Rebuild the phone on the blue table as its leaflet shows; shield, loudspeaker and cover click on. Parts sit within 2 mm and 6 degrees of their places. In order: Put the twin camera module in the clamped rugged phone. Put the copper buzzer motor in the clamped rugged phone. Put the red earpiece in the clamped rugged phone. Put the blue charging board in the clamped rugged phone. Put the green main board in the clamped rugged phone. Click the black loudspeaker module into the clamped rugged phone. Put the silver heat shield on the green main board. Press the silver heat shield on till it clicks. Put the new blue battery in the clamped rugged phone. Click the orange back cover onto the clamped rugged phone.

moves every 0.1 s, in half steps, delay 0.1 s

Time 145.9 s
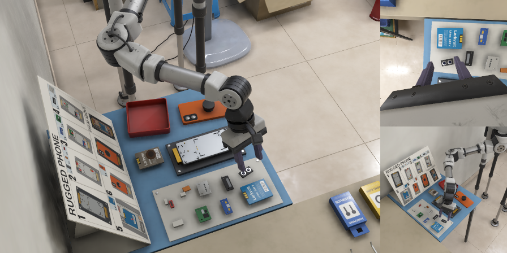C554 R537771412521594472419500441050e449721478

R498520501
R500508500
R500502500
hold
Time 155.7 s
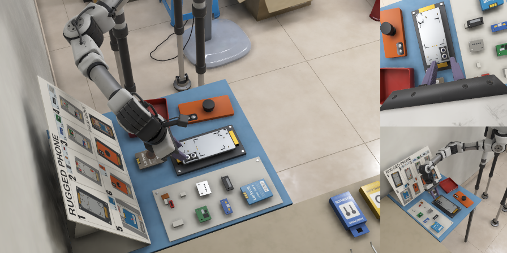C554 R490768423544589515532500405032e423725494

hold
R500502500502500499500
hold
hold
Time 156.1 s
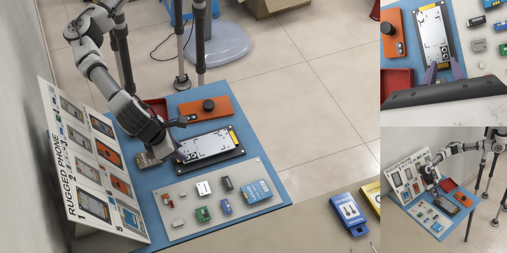C554 R490770423544588515532500405032e423727494

R495498482501524502500
R490498464503548505500
R485496451501566506500
R486498448501570506500
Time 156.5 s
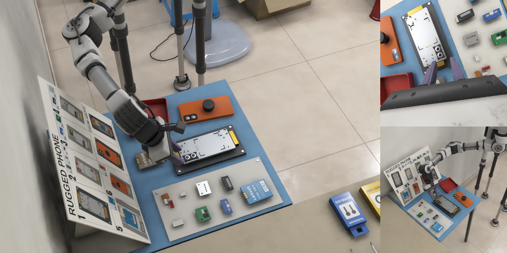C554 R489769417545589504505502400032e422726495

R484498448501574506500
R484498448504574507500
R482498449504574507500
R483498450501572506500
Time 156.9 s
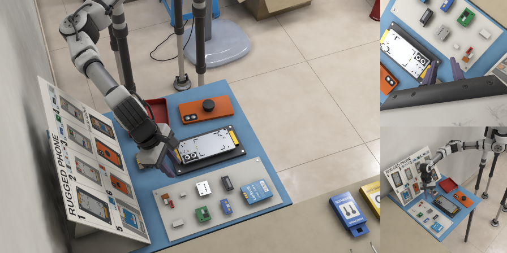C554 R485769407537592485455503411032e421723495

R482498453501572506500
R481500456501572506500e511488487
R482502457502572508500
R484510465503564505500
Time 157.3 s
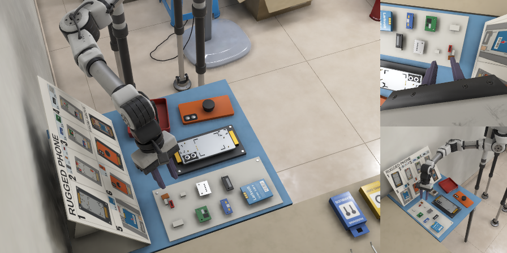C554 R481769397521593471417501444032e423720493

R489524474502540504500
R492540484
R498538492
R498526496498500501500
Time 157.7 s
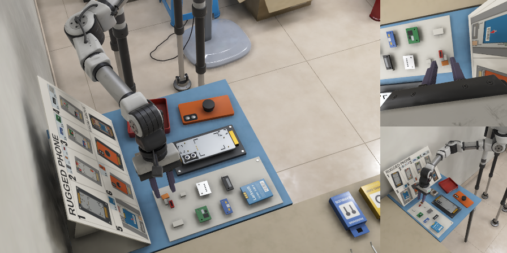C554 R480774394514594468409500460032e426720491

R500512500
hold
hold
hold
R501508502502500499500
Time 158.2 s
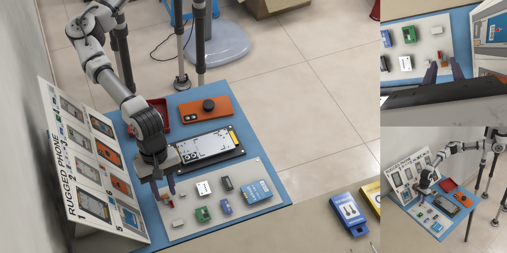C554 R479777393513594468409499460032e426722491

R501518502
R501520502
R500516500
hold
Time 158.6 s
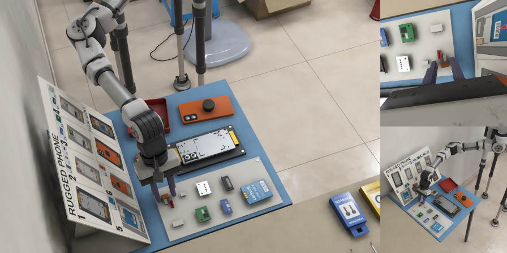C554 R480780394514594468409500460032e426723491

hold
hold
R500500500500500500484
hold
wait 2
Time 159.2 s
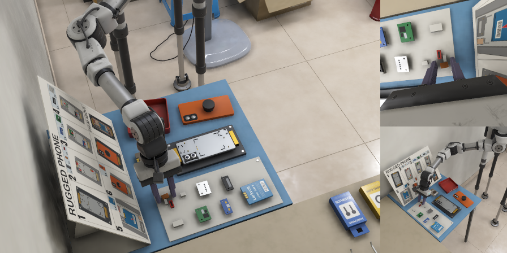C554 R480780394514594468409500460021e426724491

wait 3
R500500500500500500496
hold
hold
R500482500
R501462502
R509440513
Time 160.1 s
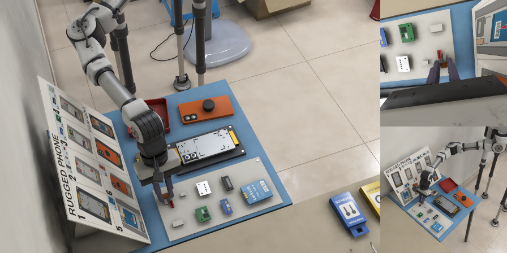C554 R480777394514594468408500460019e426722491

R524432528500502500500
R546450553
R564476573500504500500
R572498584502504499500
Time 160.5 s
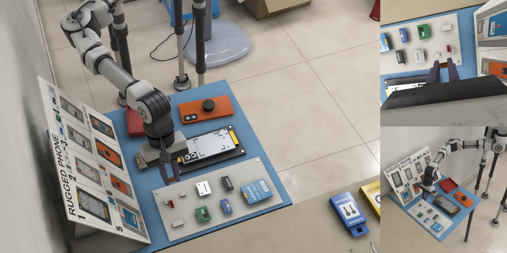C554 R488767403513594467408499461019e423718492

R573500586502504499500
R574502588
R573502586502502499500
R573502586502504499500e509512495
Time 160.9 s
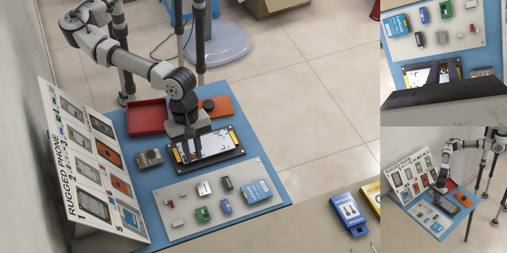C554 R502767420512594467407499464019e422718493

R571502587
R570502585500504500500
R564504577
R549516558500504500500
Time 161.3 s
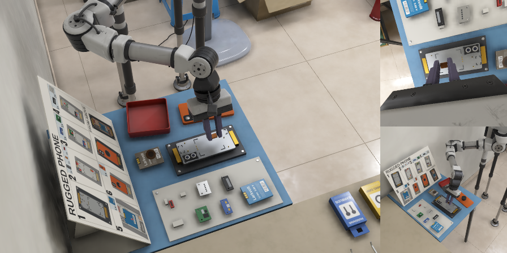C554 R517768437511594466406499466019e426720490

R531528538
R516528517
R506520506
R500510500
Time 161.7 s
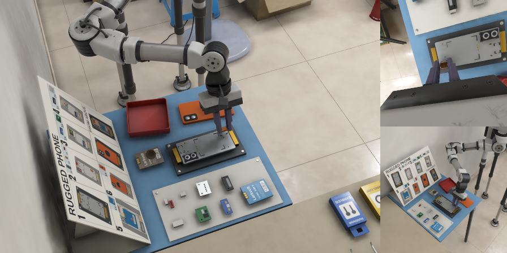C554 R521773442511594466405499467019e428723489

hold
R499500498
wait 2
R499502498501500502500
R497504499
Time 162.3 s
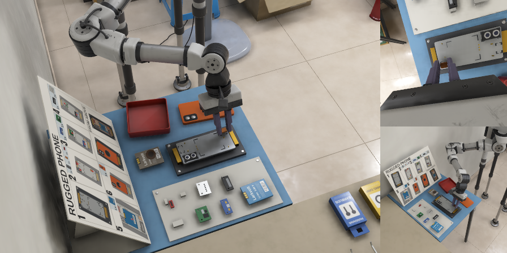C554 R521773442511594466405499467019e428723489

R497506499
R500508500
R500510500
R500510500
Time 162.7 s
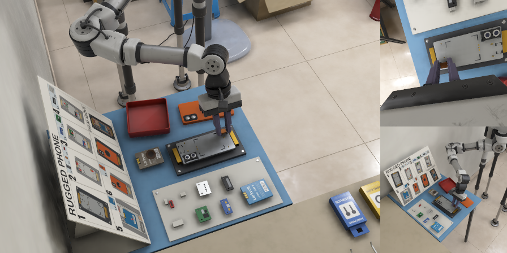C554 R520775442510594467406499467019e429723489

hold
hold
R500504500500502500510
R500504500500502500504
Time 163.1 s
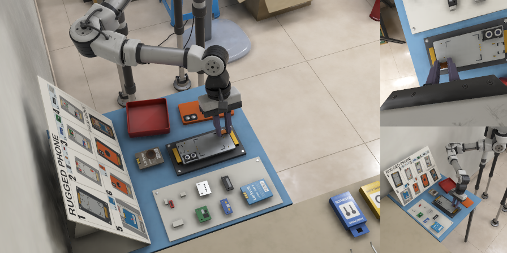C554 R520775442510594467405499468019e428724490

hold
hold
hold
hold
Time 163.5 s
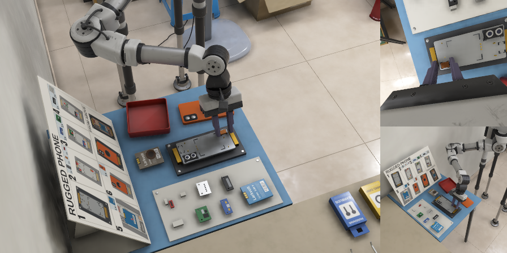C554 R520775442510594466405499468023e428724490

hold
hold
R500488500
R497472495
R484460474
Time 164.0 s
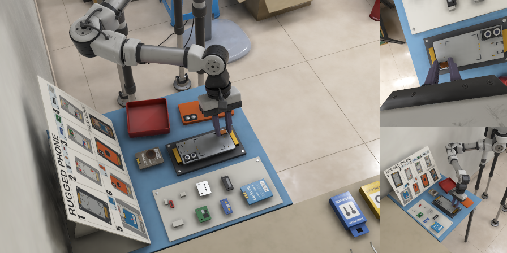C554 R520774442510594467405499468023e428723489

R469462451
R452474426
R441490411
R435498403
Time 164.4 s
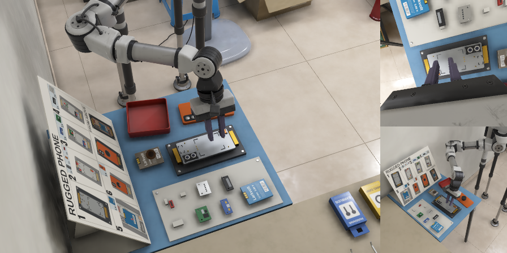C554 R512767428510594467405499468023e426718490

R434500401497500499500
R434500401
R435500403
R437500402
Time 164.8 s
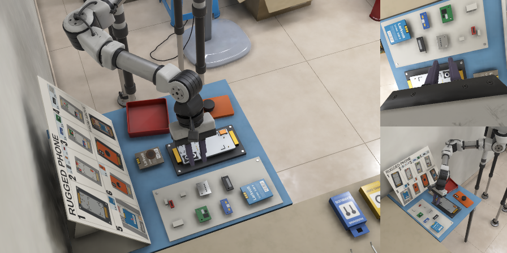C554 R498767409511594467405499468023e426717490

R437500402
R439506410498500501500
R447514422
R466532448
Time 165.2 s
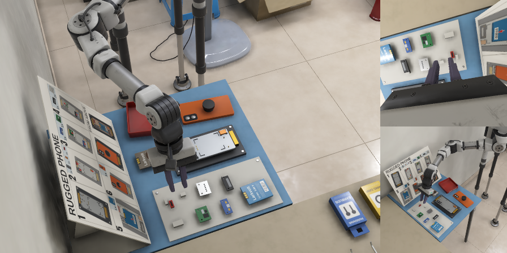C554 R486768391511594467405500468023e431717487

R484546474
R498542492
R501526497
R500512500
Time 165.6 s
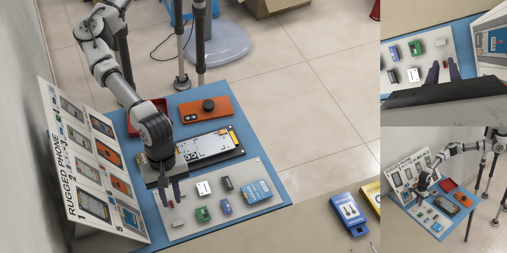C554 R484776387511594466405499468023e433720486

hold
hold
hold
R500510500
R503518501499500498500
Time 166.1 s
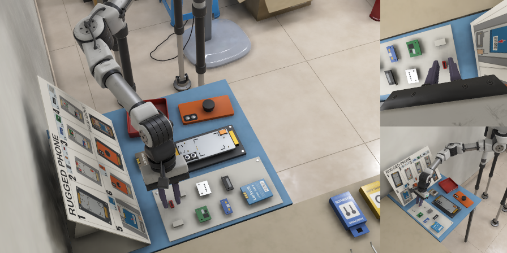C554 R484776387511593466405499468023e433720486

R503522501
R500516500
R500508500
hold
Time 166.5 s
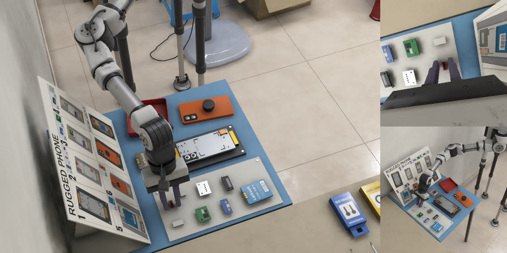C554 R484780387511593466405500468023e433722486

hold
R500500500500500500485
hold
hold
hold
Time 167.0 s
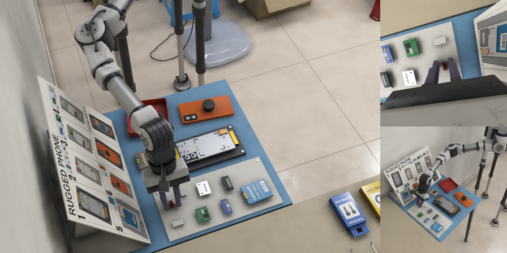C554 R484780387512593466405500468020e433722486

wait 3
R500500500500500500497
hold
hold
R500482500
R499462503e494490501
R501440515
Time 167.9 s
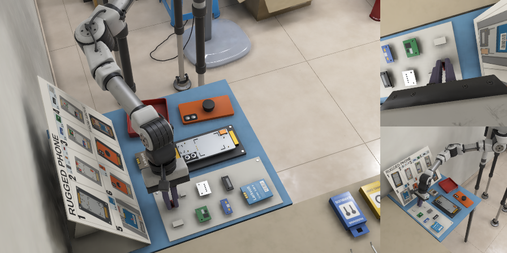C554 R484778387512593466405500468009e432721486

R505432536
R512448569
R514476594
R518498611
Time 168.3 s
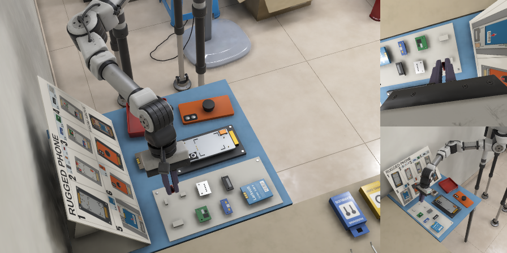C554 R485767394511593465405500468009e427718489

R519502612
R520504610
R518508602
R514520577
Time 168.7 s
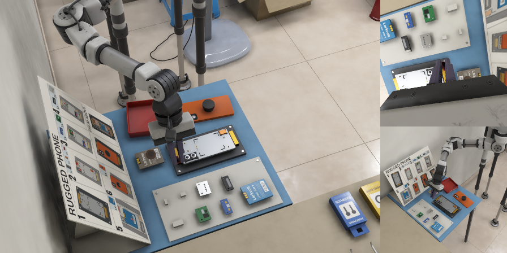C554 R489767419511593465405499468009e414719500

R507532548
R502530521
R502522508
R501512502
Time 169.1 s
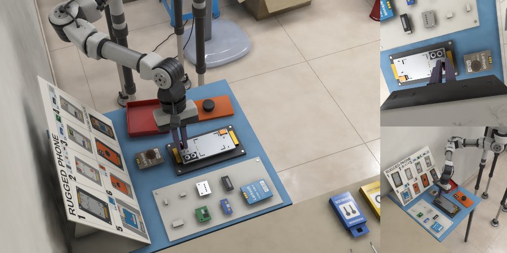C554 R490772427511593465405499468009e412722503

hold
hold
hold
R499502498
R499504498503498501500
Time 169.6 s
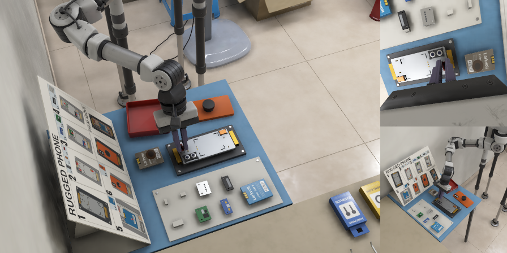C554 R490773427511593466405499468009e413723503

R499508498
R500508500
R500510500
R500508500
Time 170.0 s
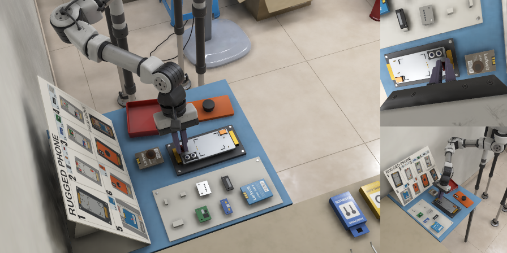C554 R490775427511594467406499467009e413723503

R500506500
hold
hold
R500500500
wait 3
R500500500500500500504
hold
hold
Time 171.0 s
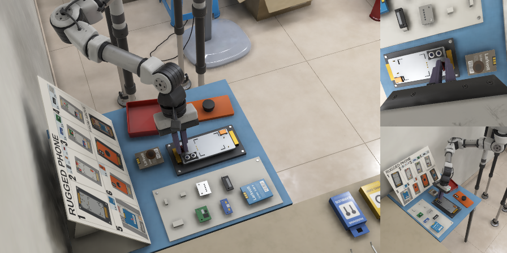C554 R490775427511594467406499467009e413723503

hold
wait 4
R500488500
R503474496
R514462479
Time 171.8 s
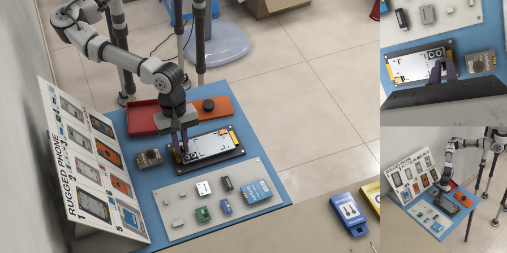C554 R490774427511594467406499467013e413722503

R528462458500502500519
R545476435
R558490417498500501500
R564500407
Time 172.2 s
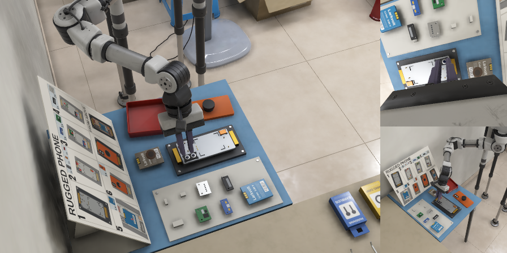C554 R495768420511594467405499468013e419719496

R565502404
R563500405
R563500405497500499500
R560504409
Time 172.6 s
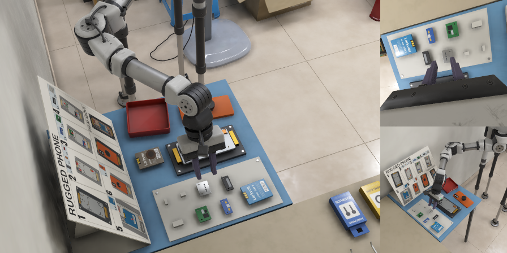C554 R510767399511594467406499467032e441716480

R554512419
R536526445
R518540470
R505538488
